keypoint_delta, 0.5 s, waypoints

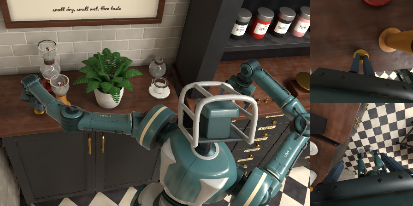R 500 1038 956, 0 100 0, 81 0 -59, 110. L -388 1261 1004, 1 99 16, 100 1 -8, 12. Base. Camera 1315, 10 75 65, 99 -14 0

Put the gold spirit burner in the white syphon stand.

R500500500 L527318513487499503511499499 B500500500
